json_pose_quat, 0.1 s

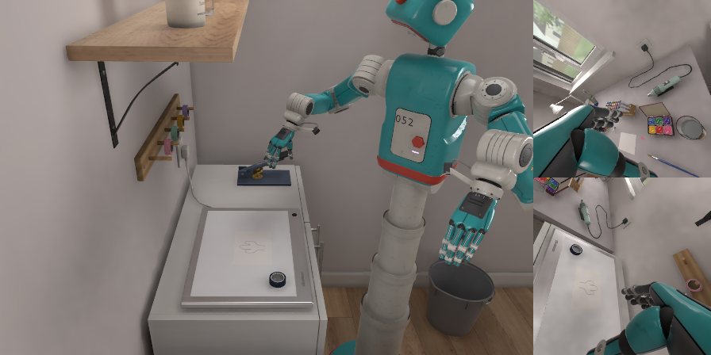R 219 -288 1040, 0 0 -100, 100 0 0, 63, tips 10 -8 81, 14 69 82, 3 70 83, -8 70 80, -19 69 68. L 412 250 1150, 0 0 -100, -100 0 0, 63, tips 10 8 81, 14 -69 82, 3 -70 83, -8 -70 80, -19 -69 68. Camera 982 387 1545, -63 -61 -48, -70 72 1
{"right": {"position": [0.219, -0.288, 1.040], "rotation": [0.000, -0.707, -0.708, 0.001], "gripper": 0.063, "thumb": [0.010, -0.008, 0.081], "index": [0.014, 0.069, 0.082], "middle": [0.003, 0.070, 0.083], "ring": [-0.008, 0.070, 0.080], "little": [-0.019, 0.069, 0.068]}, "left": {"position": [0.412, 0.250, 1.150], "rotation": [0.001, 0.707, -0.707, -0.001], "gripper": 0.063, "thumb": [0.010, 0.008, 0.081], "index": [0.014, -0.069, 0.082], "middle": [0.003, -0.070, 0.083], "ring": [-0.008, -0.070, 0.080], "little": [-0.019, -0.069, 0.068]}}

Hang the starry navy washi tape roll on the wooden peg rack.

{"right": {"position": [0.219, -0.288, 1.019]}, "left": {"position": [0.413, 0.250, 1.128], "rotation": [0.000, 0.707, -0.707, -0.001]}}
